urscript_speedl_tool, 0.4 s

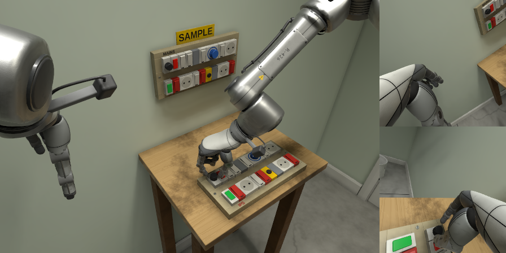R 54 543 503, 0 100 1, -98 0 19, 15, tips 15 29 134, 16 73 135, 7 47 80, -11 43 71. L -210 291 295, 0 100 0, 56 0 -83, 104, tips 9 10 133, 25 -112 135, 6 -113 135, -11 -113 131. Base. Camera 605, -1 60 80, 100 2 0

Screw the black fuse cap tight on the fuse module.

speedl(in_tool([0.000, 0.000, 0.006, 0.00, 0.00, 0.00]), a=5) # right
rq_move(236) # right
set_thumb([0.002, 0.014, 0.000]) # right
set_index([-0.001, -0.011, 0.002]) # right
set_middle([0.000, 0.000, 0.000]) # right
set_ring([0.000, 0.000, 0.000]) # right
speedl(in_tool([0.000, 0.000, 0.000, 0.00, 0.00, 0.00]), a=5) # left
rq_move(0) # left
set_thumb([0.000, 0.000, 0.000]) # left
set_index([0.000, 0.000, 0.000]) # left
set_middle([0.000, 0.000, 0.000]) # left
set_ring([0.000, 0.000, 0.000]) # left
set_base([0.000, 0.000, 0.000])
